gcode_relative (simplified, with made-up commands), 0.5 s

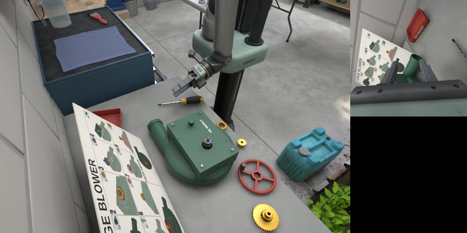R 419 250 128, 94 3 -35, -29 -48 -83, 48. Camera 704 757 629, -32 -59 -74, -87 50 -2

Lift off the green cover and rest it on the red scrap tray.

G91 G1 X29.2 Y59.0 Z9.8 A7.7 B16.5 C19.1 S48.2
